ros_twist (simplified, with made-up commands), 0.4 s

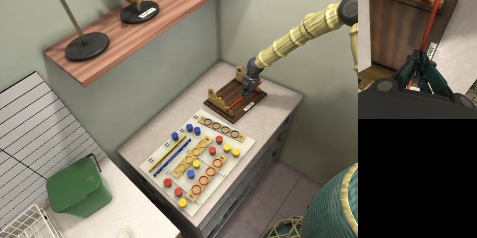R 729 -438 116, 18 -2 -98, -97 14 -18, 4. Base. Camera 274 437 1123, 51 -38 -77, -74 -65 -16

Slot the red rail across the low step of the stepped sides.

twist: {linear: {x: -0.001, y: -0.003, z: -0.027}, angular: {x: 0.01, y: -0.02, z: 0.00}}
gripper: {position: 0.000}
cmd_vel: {linear: {x: 0.000, y: 0.000}, angular: {z: 0.000}}
